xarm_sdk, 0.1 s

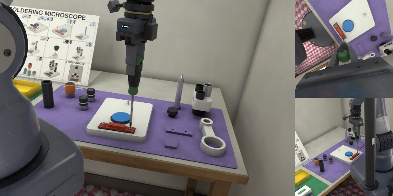R 405 -14 989, 0 0 -100, 99 14 0, 31. Base. Camera -58 -331 1177, 78 46 -43, 54 -84 9
arm.set_servo_cartesian([405.1, -13.7, 989.5, -179.9, 0.2, 98.3])
arm.set_gripper_position(240)
base.move(0.0, 0.0, 0.0)

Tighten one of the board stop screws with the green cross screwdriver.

arm.set_servo_cartesian([405.4, -13.2, 985.0, -179.9, 0.3, 100.4])
arm.set_gripper_position(166)
